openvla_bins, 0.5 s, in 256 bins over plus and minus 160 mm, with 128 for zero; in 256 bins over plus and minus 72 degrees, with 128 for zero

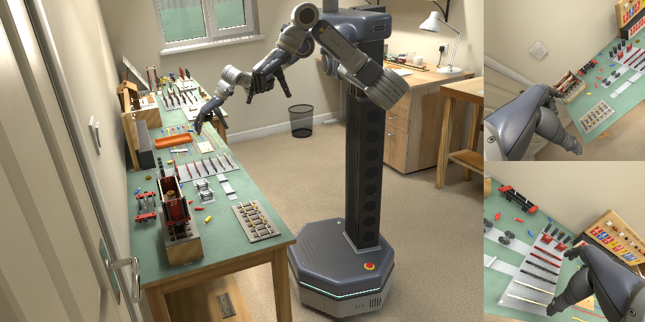R -124 -136 1576, 12 89 43, -98 17 -9, 96, tips 15 -12 123, 24 105 124, 6 106 125, -10 40 66, -21 39 60. L 77 -185 1080, 12 89 43, 98 -17 9, 72, tips 15 12 123, 16 -106 124, 6 -44 74, -10 -40 66, -21 -39 60. Base. Camera 719, -11 -89 -43

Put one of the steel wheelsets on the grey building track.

128 128 128 128 128 128 255 128 128 128 128 128 128 128 128 128 128 128 128 128 128 128 128 128 127 128 128 128 190 128 128 128 128 128 128 128 128 128 128 128 128 128 128 128 162 231 139
